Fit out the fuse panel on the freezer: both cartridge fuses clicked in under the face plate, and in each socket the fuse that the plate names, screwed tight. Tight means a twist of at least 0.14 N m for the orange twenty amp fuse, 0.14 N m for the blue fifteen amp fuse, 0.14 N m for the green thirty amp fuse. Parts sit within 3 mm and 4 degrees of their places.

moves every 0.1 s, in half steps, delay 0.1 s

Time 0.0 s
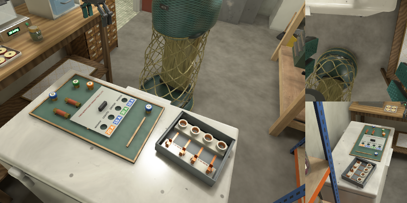C548 R444608475500600500420500560112e456473566

hold
B504500505
B513500517
B524501533
R500504492 B534502548
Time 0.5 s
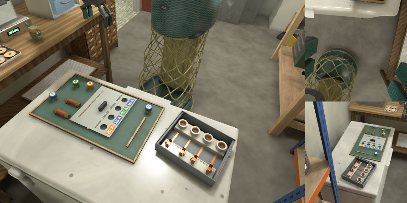C548 R446607469500600499418500557112e455473562

R502504492 B543502558
B548503563
R502500498 B549503567
B547503563
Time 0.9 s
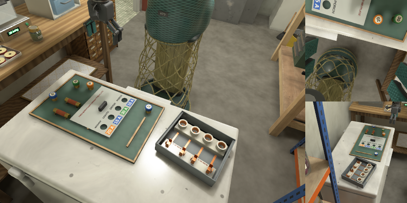C548 R460608433500600500409500541112e451473529

B542502556
B533502544
B523501530
R500496506 B511500513
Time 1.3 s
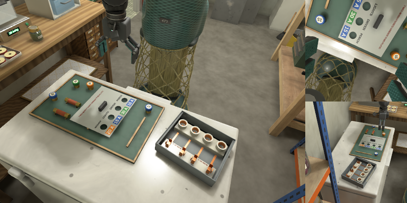C548 R477608405500600500404500526112e454473497

R496496506
hold
hold
hold
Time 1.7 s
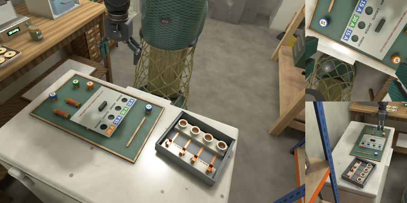C548 R478608404500600500403500525112e454473493

hold
hold
R486510501500502500500
R468524497500504500500
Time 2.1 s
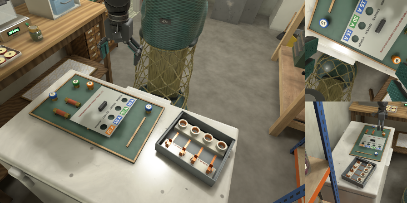C548 R478608404500600500403500525112e454473492

R440546495500506500500
R418562493500508500500
R406570494500508500500
R400572492498510500480
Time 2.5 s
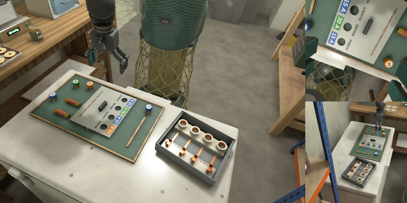C548 R463619403500600500405500530112e448477488

R400574492498510502500e448540464
R400574492500510502500
R400574492500510502500
R404570494498510502500
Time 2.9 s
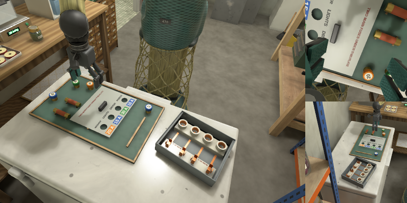C548 R441635401501600501407500537092e436485480

R418560495498508502500
R434546495498506502500
R456532496500504502500
R474520497
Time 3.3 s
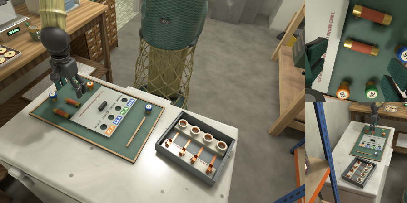C548 R424648400500600500409500542092e427494474

R490508498498502500500
hold
hold
hold
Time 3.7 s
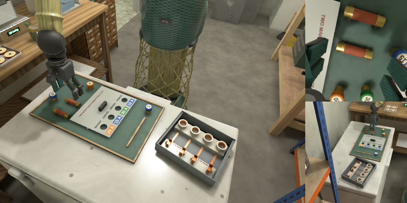C548 R422650400500600500410501543092e425497473

hold
R502498500
hold
hold
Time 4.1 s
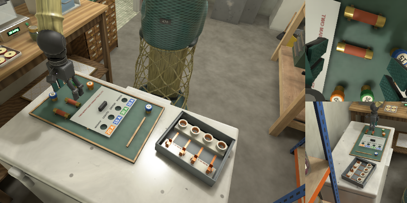C548 R422649400500600500410500543092e425496473

hold
R502514500500498500496
R502532500
R502550498500498500500
R502556498500498500500e495534466
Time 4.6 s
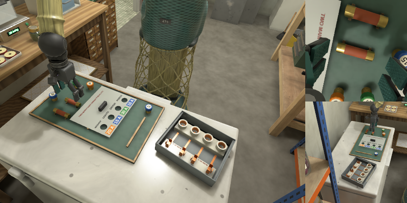C548 R422653400500600500410500543088e425498471

R502546502500498500500e495528474
R502526500e497516484
R502510500e500508494
R502502500e500502498
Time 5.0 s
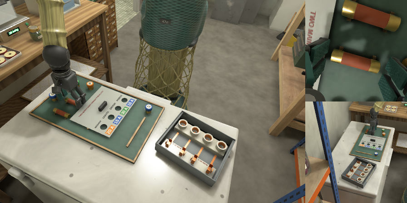C548 R423663400500600500409500541088e424504465

hold
R500498500500500500468
hold
hold
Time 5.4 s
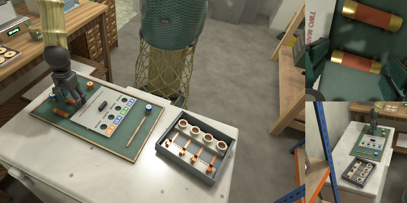C548 R423663400500600500409500541088e424504465

hold
hold
hold
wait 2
R502482500
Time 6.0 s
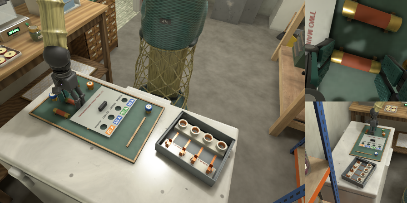C548 R423663400500600500409500541075e424504465

R504460500
R514430495
R529414487
R563434465500502500500e542470508
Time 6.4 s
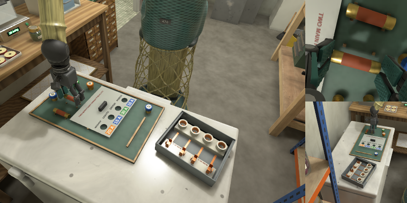C548 R424655399500600499409501541075e425499470

R594470448502504500500e561492473
R610494439502504500500e572504453
R614500441500504500500e572508451
R612498443498506500500e572512453
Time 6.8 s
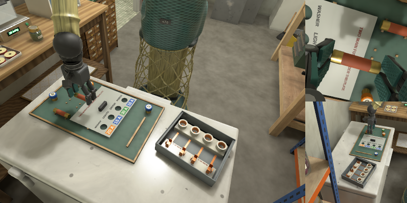C548 R442646389500600501410500544075e438496466

R612500443
R612502441500504498500
R612500439500506498500
R612500441
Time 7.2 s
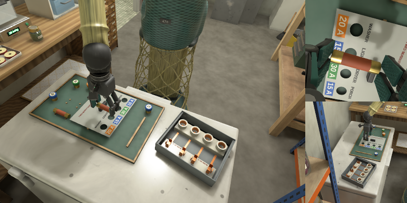C548 R466645377499600500412499547075e455499456

R610498443498504500500
R610500441498506500500e569530467
R612500441
R610500441500504498500
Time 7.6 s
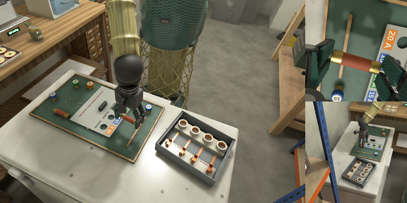C548 R491645363499600500414499550075e472505448

R610500441498506498500
R610500441498504500500
R610500443500504500500e545554466
R610500443500506498500e514564459
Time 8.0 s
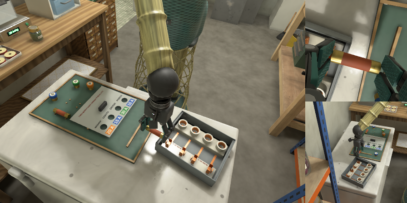C548 R515645350499600500415499553075e489514441

R606500441498506498500e504574458
R606498441e508584456
R602500444498504498500e514590457
R584510452498504498500e521584465
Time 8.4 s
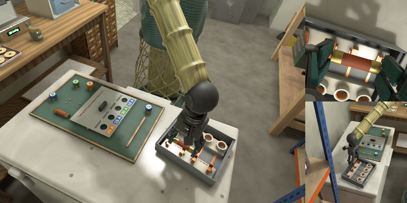C548 R539645337499600501417499556075e492531431

R563520465498504500500e521576473
R535522480e511552484
R514522493
R502514498
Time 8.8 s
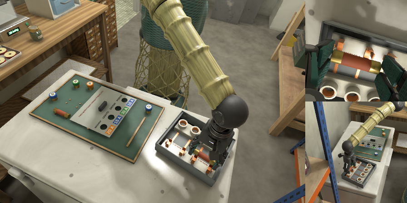C548 R554649329499600501419499558075e497547425

hold
hold
hold
hold
R498498502
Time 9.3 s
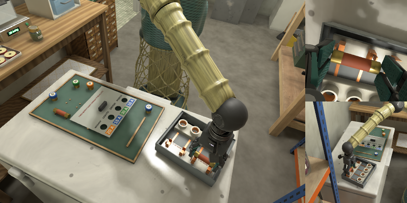C548 R554651329500600500419500558075e497549425

hold
R498498502
R498500500
hold
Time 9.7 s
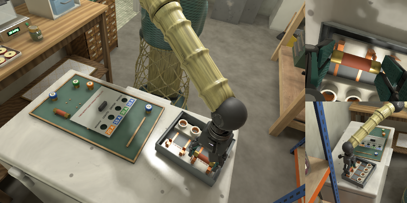C548 R554650329500600500419500558075e497548425

hold
R502512500
R502524500500498500500
R502528500
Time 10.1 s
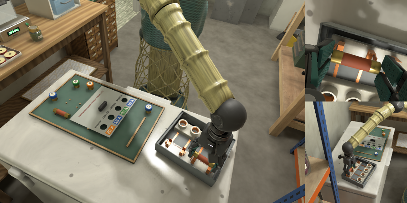C548 R554652329500600500419500558075e497549425

R500526500
R500522500
R500520500
R500524500e496516496
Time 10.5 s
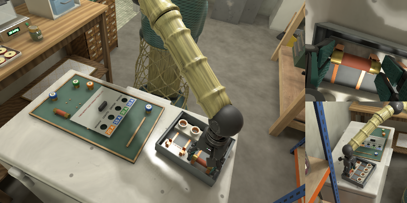C548 R554657329500600500418500558075e498552424

R500528500e490522492
R500524500
hold
hold
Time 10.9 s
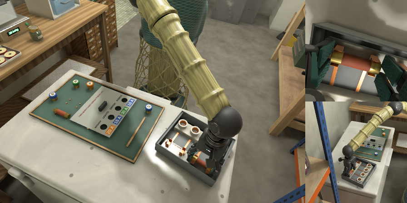C548 R554659329499600500418500558075e497554423

R500510500
R500504502
R500498502
R500494502
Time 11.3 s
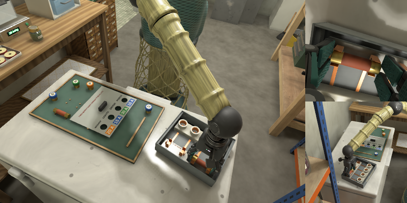C548 R554659329500600500418500558075e496554423

hold
hold
R500494502500500500510
R500494502500500500504
hold
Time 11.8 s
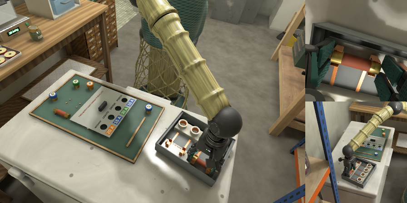C548 R554659329500600500418500558078e496553423

R500500500
hold
hold
hold
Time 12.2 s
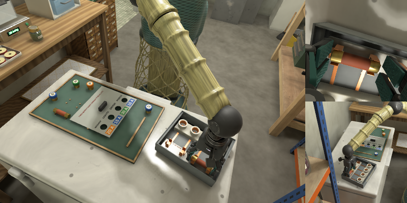C548 R554658329500600500418500558079e496553423

R500484500
R496464502
R472446511
R445440524500498500500
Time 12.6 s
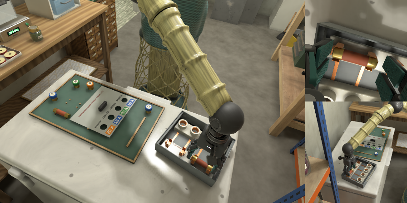C548 R553653330500600500418500558079e496551424

R413458534500496500500e417432520
R394484541500496500512
R386498543502496500500
R386498545502494500500
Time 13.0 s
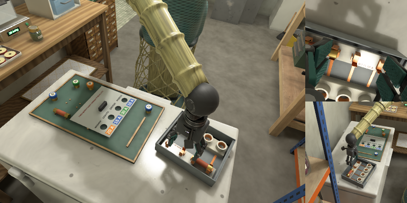C548 R533646337500600499417500556088e480536428

R388498547e405460530
R386500545502496500500e405468530
R384502543502496500500e411470534
R386500545502496500500e416470538
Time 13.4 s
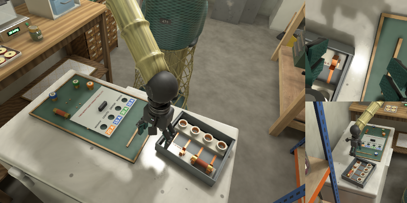C548 R509646347500600499415501552091e460526435

R388498545502496502500e418474540
R386498545502494502500e418478542
R388500543e420482543
R386502545500496500500e420486545
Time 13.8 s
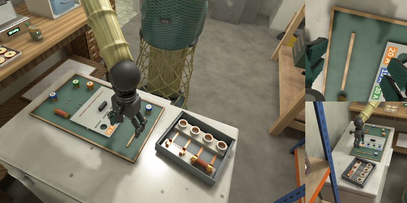C548 R484646357500600499413501549091e441520444

R388498545500496502500e422486549
R388498545502496502500e424490549
R388500543502496500500e424494551
R388500543500496500500e426496553
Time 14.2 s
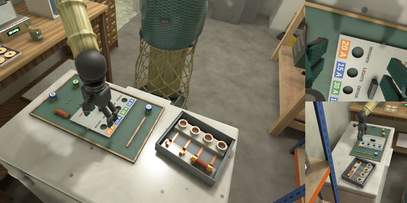C548 R459646367500600500411500546091e423517455

R388500545500496502500e428498555
R388498545502496502500e430502557
R392498545502496502500e434504557
R398500540500496502500e440506557
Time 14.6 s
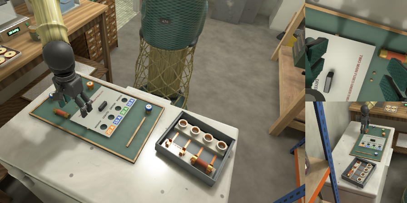C548 R434646377500600500410500544091e406517467

R411506534500496500500
R433512527
R461518516502498502500
R486518507
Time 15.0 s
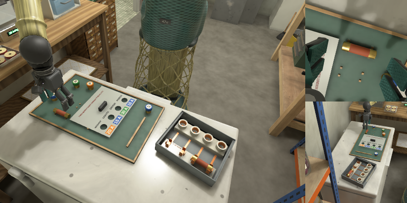C548 R416648384501600500409501541091e395519478

R498512500
hold
hold
hold
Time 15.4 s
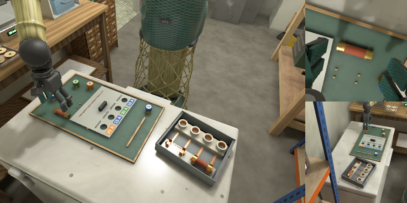C548 R415650384500600500409500541091e394520477

hold
hold
R504498500
hold
hold
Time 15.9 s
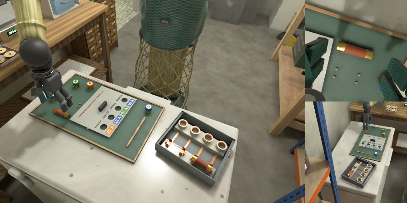C548 R415650384500600500409500541091e394520477

hold
R502514500500500500497
R502532500
R502550500e495524482
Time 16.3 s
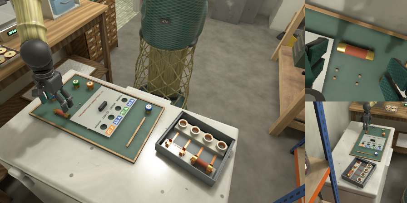C548 R416652384500600500409500541089e395520476

R502554500e495528480
R500544502e499522482
R502526500e500512490
R504510500498502500500
